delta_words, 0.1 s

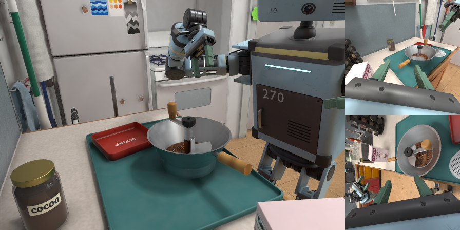R 97 155 782, 8 71 -70, -53 62 58, 60. L 332 171 463, -95 25 19, 27 34 90, 63. Base. Camera 439, -1 37 93, 100 3 0

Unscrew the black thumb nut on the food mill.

R left 15 down 13 near 31 tipaway 11 cw 15 tipright 9 L left 35 down 37 away 9 tipnear 12 cw 5 tipright 2 B500500500
